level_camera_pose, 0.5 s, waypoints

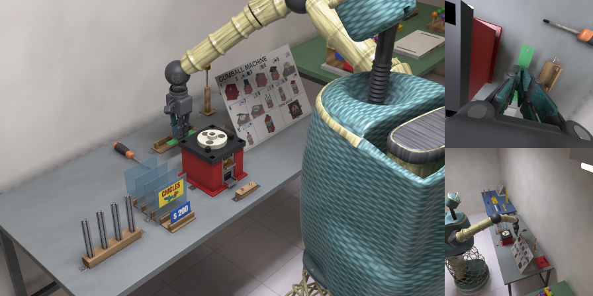R -152 1075 1730, 0 100 0, -72 0 70, 7. Base. Camera 1191, 0 55 83, 100 0 0
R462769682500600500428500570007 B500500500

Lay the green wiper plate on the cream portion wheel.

R466744679500600500428500570000
